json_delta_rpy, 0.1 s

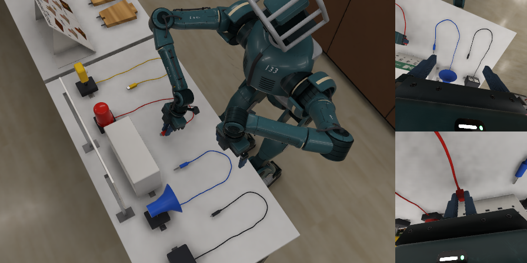R 493 -93 58, 41 -5 -91, 9 100 -1, 16. L 426 221 327, 0 0 -100, 0 100 0, 110. Base. Camera 861 633 1557, -28 -38 -88, -82 58 1

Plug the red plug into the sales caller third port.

{"right": {"position": {"x": 16.4, "y": 15.6, "z": 1.3}, "rotation": {"roll": 0.2, "pitch": -0.3, "yaw": -0.1}, "grip": 0.00}}
